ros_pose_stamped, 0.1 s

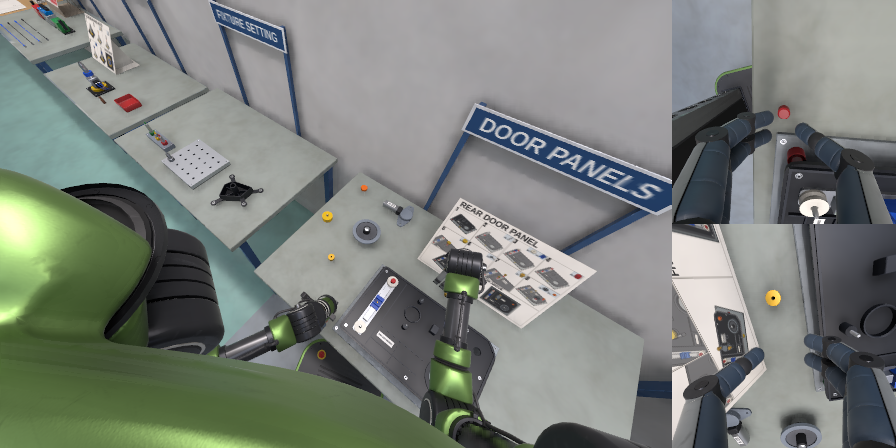R 500 -219 133, 0 0 -100, -91 42 0, 43, tips 0 -31 145, 12 30 147, -12 30 146. L 236 121 58, 0 0 -100, 95 -31 0, 24, tips 0 21 145, 12 -20 146, -12 -20 146. Base. Camera 95 26 930, 49 19 -85, 37 -93 0
right_pose: {position: {x: 0.4996, y: -0.2187, z: 0.1331}, orientation: {x: -0.539, y: 0.842, z: 0.000, w: 0.001}}
right_gripper: {position: 0.0433}
right_thumb: {thumb_x: 0.0000, thumb_y: -0.0306, thumb_z: 0.1455}
right_index: {index_x: 0.0115, index_y: 0.0299, index_z: 0.1467}
right_middle: {middle_x: -0.0115, middle_y: 0.0296, middle_z: 0.1463}
left_pose: {position: {x: 0.2358, y: 0.1211, z: 0.0577}, orientation: {x: 0.810, y: 0.587, z: 0.001, w: 0.001}}
left_gripper: {position: 0.0240}
left_thumb: {thumb_x: 0.0000, thumb_y: 0.0210, thumb_z: 0.1453}
left_index: {index_x: 0.0115, index_y: -0.0196, index_z: 0.1463}
left_middle: {middle_x: -0.0115, middle_y: -0.0204, middle_z: 0.1465}
base: {forward: 0.0000, left: 0.0000, turn_left: 0.000}

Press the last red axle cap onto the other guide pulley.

right_pose: {position: {x: 0.4998, y: -0.2188, z: 0.1329}, orientation: {x: -0.539, y: 0.842, z: 0.000, w: 0.001}}
right_gripper: {position: 0.0439}
right_thumb: {thumb_x: 0.0000, thumb_y: -0.0314, thumb_z: 0.1457}
right_index: {index_x: 0.0115, index_y: 0.0300, index_z: 0.1466}
right_middle: {middle_x: -0.0115, middle_y: 0.0300, middle_z: 0.1463}
left_pose: {position: {x: 0.2367, y: 0.1224, z: 0.0463}, orientation: {x: 0.810, y: 0.587, z: 0.001, w: 0.001}}
left_gripper: {position: 0.0236}
left_thumb: {thumb_x: 0.0000, thumb_y: 0.0212, thumb_z: 0.1450}
left_index: {index_x: 0.0115, index_y: -0.0201, index_z: 0.1463}
left_middle: {middle_x: -0.0115, middle_y: -0.0201, middle_z: 0.1464}
